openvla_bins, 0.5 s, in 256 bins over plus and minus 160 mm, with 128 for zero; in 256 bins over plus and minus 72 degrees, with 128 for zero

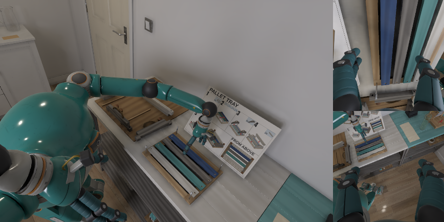R -127 166 439, 53 39 75, 38 68 -63, 126, tips 0 -75 146, 12 74 147, -12 74 147. L 141 182 1016, -21 80 56, -71 27 -65, 125, tips 0 71 147, 12 -71 147, -12 -71 147. Base. Camera 1683, 10 -75 -66

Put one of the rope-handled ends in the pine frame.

128 128 128 128 128 128 255 128 128 128 128 128 128 128 128 128 121 116 125 130 129 118 220 128 118 128 128 137 128 128 138 128 128 128 128
